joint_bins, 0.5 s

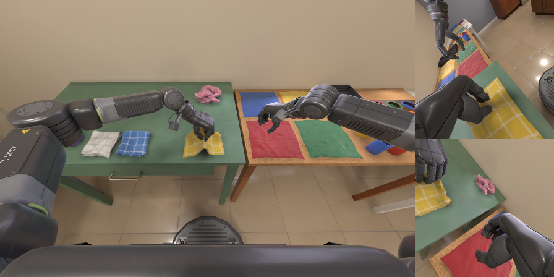R joints 84 65 -91 112 67 -51 31, 478 -243 968, 0 1 -100, 91 42 0, 34, tips 15 22 124, 21 71 126, 4 72 126, -12 72 122, -28 73 109. L joints 82 30 -93 90 104 -51 -39, 452 14 923, 0 0 -100, 1 100 0, 0, tips 15 -36 124, 22 -51 126, 5 -52 125, -13 -47 122, -28 -49 109. Torso joints 333. Base. Head 0 52. Camera 75 -2 1417, 60 0 -80, 0 -100 0

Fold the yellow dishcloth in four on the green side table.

127 128 128 128 127 129 128 91 128 128 128 128 128 128 128 128 128 128 128 128 128 128 128 135 129 127 131 133 126 130 0 128 128 128 128 128 128 128 128 128 128 128 128 128 128 128 129 128 128 128 128 128
